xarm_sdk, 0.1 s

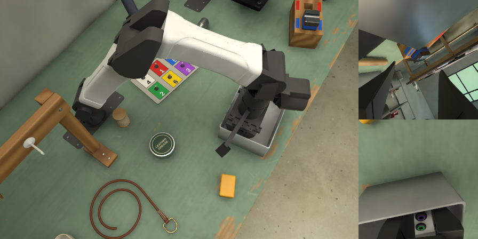R 430 -138 21, -9 3 -100, -99 -14 8, 25. L 299 305 144, 76 -7 -65, 54 63 56, 75. Camera 501 -428 701, -30 33 -90, 82 57 -6
right.set_servo_cartesian([429.8, -138.0, 21.3, 175.3, 2.4, -81.9])
right.set_gripper_position(280)
left.set_servo_cartesian([298.7, 305.5, 143.7, 138.9, 30.8, 115.4])
left.set_gripper_position(850)

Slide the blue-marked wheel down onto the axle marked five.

right.set_servo_cartesian([430.3, -135.3, 46.8, 175.7, 2.5, -82.2])
right.set_gripper_position(254)
left.set_servo_cartesian([298.7, 305.5, 143.8, 138.9, 30.8, 115.4])
